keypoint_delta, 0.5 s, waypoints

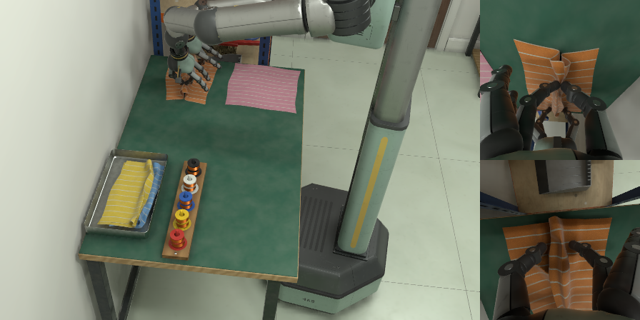R -124 1270 1760, 10 96 27, 99 -7 -12, 35, tips 0 -31 145, 23 103 129, 0 21 147, -23 102 129. L -146 1238 1602, 6 96 27, -99 3 12, 0, tips 0 10 146, 23 -80 144, 0 -7 148, -23 -80 144. Base. Camera 1294, 3 71 70, 100 -4 0

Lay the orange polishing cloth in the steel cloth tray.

R500500500519499498481501502t500509500i500500500m500489500r500500500 L500500500495500500504500499t500490496i500500500m500514494r500500499 B500500500
